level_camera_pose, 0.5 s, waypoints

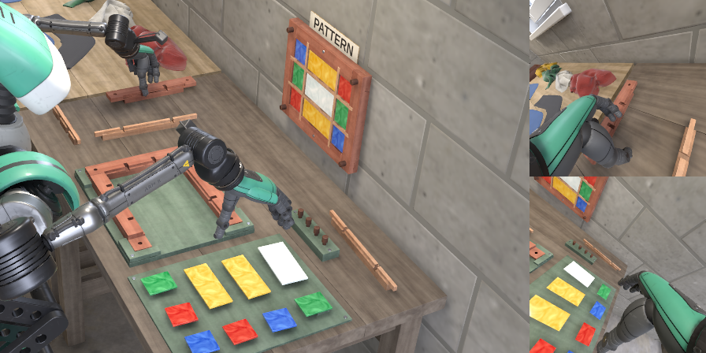R 37 928 1200, 0 100 0, 88 0 48, 96, tips 15 -12 123, 21 106 124, 4 106 125, -13 107 122, -28 104 102. L -226 1090 1977, 16 99 -3, -17 0 -99, 55, tips 15 -12 124, 24 -82 125, 7 -82 125, -10 -40 66, -22 -39 59. Base. Camera 1159, 4 57 82, 100 -7 0
R509732550500600500588500548096t500500500i500500500m500500500r500500500l500500500 L443772744516599497483500401055t500500500i500500500m500500500r500500500l500500500 B500500500

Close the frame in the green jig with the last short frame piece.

L443774761519598508541500409055m500499501l501499499
